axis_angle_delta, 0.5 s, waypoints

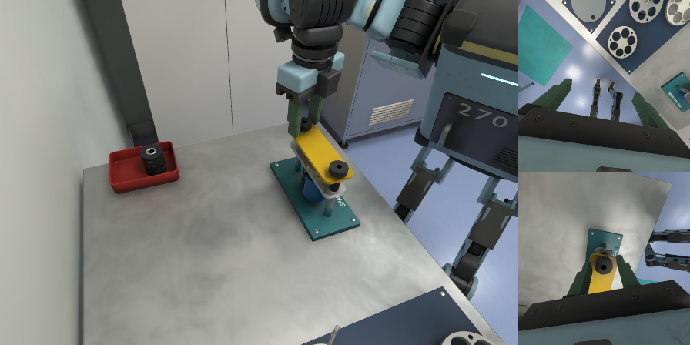R 406 -296 131, 0 0 -100, -99 11 0, 44. L 483 130 216, 0 0 -100, 0 -100 0, 110. Base. Camera 837 -53 491, -55 -44 -71, -63 77 1

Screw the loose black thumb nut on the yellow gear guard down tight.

right position: 0.1 0.0 5.9; rotation: 0.87 0.10 -0.47 0.1; gripper: 10.4
left position: 0.0 0.0 0.0
base: 0.0 0.0 0.0
